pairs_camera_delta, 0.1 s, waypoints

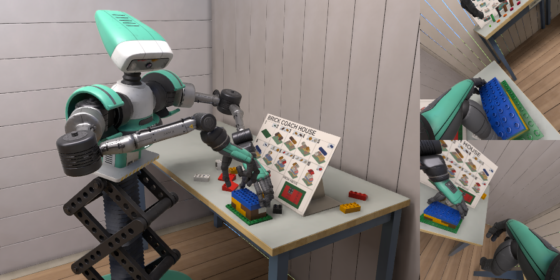R 84 124 1174, 2 95 30, 97 -8 21, 44, tips 15 17 124, 24 77 125, 6 77 125, -10 40 66, -22 39 60. L 148 204 1404, -2 96 27, -45 -25 86, 96, tips 16 24 117, 21 -119 117, 4 -117 119, -12 -109 120, -28 -106 101. Base. Camera 1426, -1 -96 -30

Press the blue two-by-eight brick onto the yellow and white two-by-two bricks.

R: position x=+0 y=-1 z=+0 rotation rx=+0.0 ry=+0.6 rz=+0.0 grip=+1 thumb thumb_x=+0 thumb_y=+0 thumb_z=+0 index index_x=+0 index_y=+0 index_z=+0 ring ring_x=+0 ring_y=+0 ring_z=-1 little little_x=+0 little_y=-1 little_z=+0 | L: position x=+0 y=-1 z=+1 rotation rx=+0.3 ry=-0.3 rz=+0.1 grip=-1 thumb thumb_x=-1 thumb_y=+1 thumb_z=-1 index index_x=+0 index_y=+0 index_z=+0 middle middle_x=+0 middle_y=+0 middle_z=-1 ring ring_x=+0 ring_y=-1 ring_z=-1 little little_x=+0 little_y=-1 little_z=+0 | base forward=+0 left=+0 turn_left=+0.1
